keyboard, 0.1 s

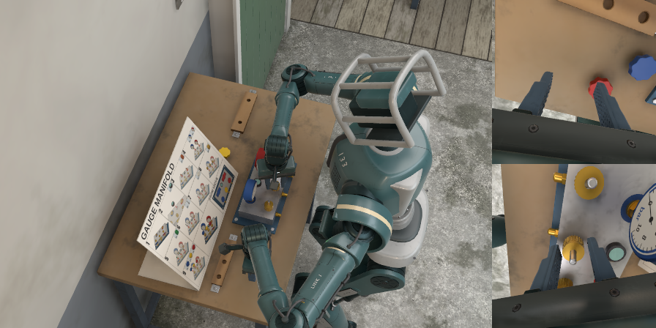R 69 1712 1007, 0 100 -1, -99 0 -12, 35. L 3 1722 731, 0 100 0, 22 0 98, 56. Base. Camera 1784, -1 85 53, 100 1 0

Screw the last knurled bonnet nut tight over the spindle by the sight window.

R> z2
